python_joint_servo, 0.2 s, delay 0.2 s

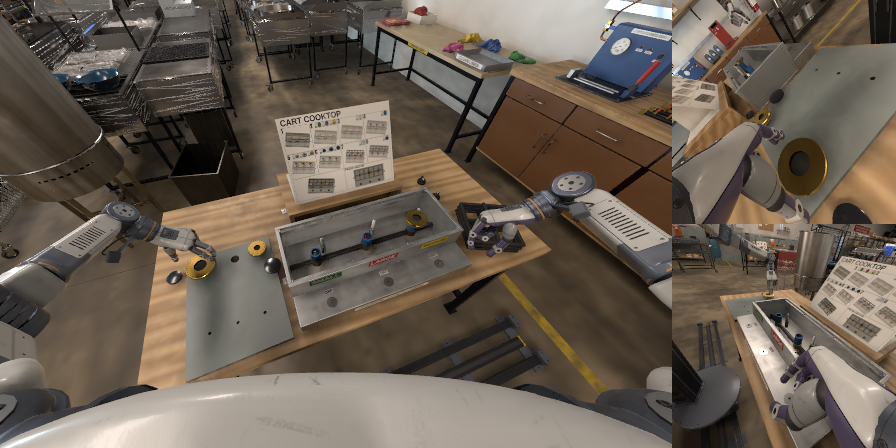R joints 37 66 -42 77 118 -88 -52, 442 -389 1012, -44 23 -87, 46 89 0, 17, tips 15 24 124, 15 70 125, 6 43 74, -10 40 66, -21 39 59. L joints 42 58 -55 54 113 -77 -106, 493 468 874, 0 0 -100, -8 100 0, 96, tips 15 12 123, 24 -106 124, 7 -106 125, -10 -40 66, -21 -39 60. Torso joints 820. Base. Head 0 52. Camera 125 0 1524, 62 0 -79, 0 -100 0
right.servo_j([0.653, 1.158, -0.726, 1.345, 2.064, -1.537, -0.915])
right.gripper.move(0.017)
right.move_thumb(0.015, 0.024, 0.124)
right.move_index(0.015, 0.070, 0.125)
right.move_middle(0.006, 0.043, 0.074)
right.move_ring(-0.010, 0.040, 0.066)
right.move_little(-0.021, 0.039, 0.059)
left.servo_j([0.725, 1.016, -0.956, 0.941, 1.979, -1.338, -1.848])
left.gripper.move(0.096)
left.move_thumb(0.015, 0.012, 0.123)
left.move_index(0.024, -0.106, 0.124)
left.move_middle(0.007, -0.106, 0.125)
left.move_ring(-0.010, -0.040, 0.066)
left.move_little(-0.021, -0.039, 0.060)
torso.move(0.820)
base.move(0.000, 0.000, 0.000)
head.move(-0.001, 0.907)

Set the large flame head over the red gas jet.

right.servo_j([0.652, 1.159, -0.725, 1.347, 2.065, -1.536, -0.915])
right.move_index(0.015, 0.068, 0.125)
right.move_middle(0.006, 0.044, 0.074)
right.move_ring(-0.010, 0.041, 0.066)
left.servo_j([0.703, 1.019, -0.955, 0.962, 1.979, -1.318, -1.847])
left.move_thumb(0.015, 0.013, 0.123)
left.move_little(-0.021, -0.040, 0.060)
